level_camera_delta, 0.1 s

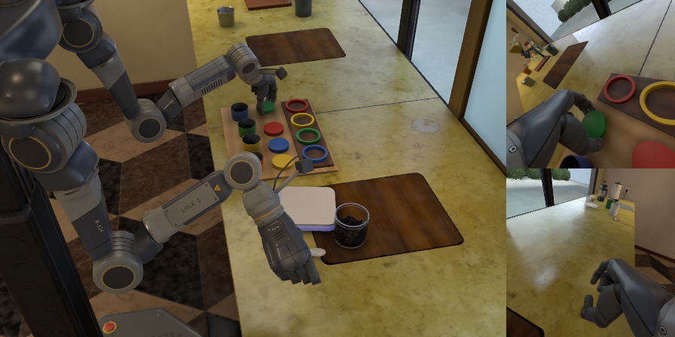R 76 789 650, 40 91 11, 24 1 -97, 12, tips 17 28 106, 18 66 108, 6 43 75, -10 40 66, -21 39 59. L -1 858 1348, 0 100 0, -40 0 -92, 51, tips 15 -12 124, 24 -77 126, 6 -79 125, -10 -40 61, -21 -40 55. Base. Camera 887, -3 63 77, 100 5 0

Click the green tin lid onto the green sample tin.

R500500500500500500501t500500500i500499500m500500500r500500500l501500500 L498472497500501500485t501486499i499508499m500508498r500500497l500500498 B500500500
